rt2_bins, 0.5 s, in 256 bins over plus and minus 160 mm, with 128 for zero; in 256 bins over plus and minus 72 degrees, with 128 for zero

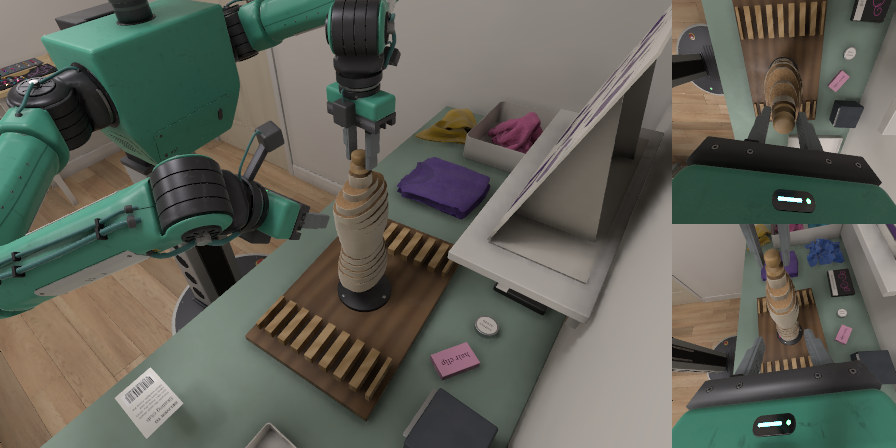R 619 -170 393, 1 74 -67, 100 0 0, 59. L 620 -5 397, 1 -1 -100, 97 -23 1, 38. Base. Camera 931 -480 776, -46 57 -69, 82 57 -7

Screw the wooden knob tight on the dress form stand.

0 128 128 128 128 128 128 119 128 127 128 128 128 125 213 128 128 128
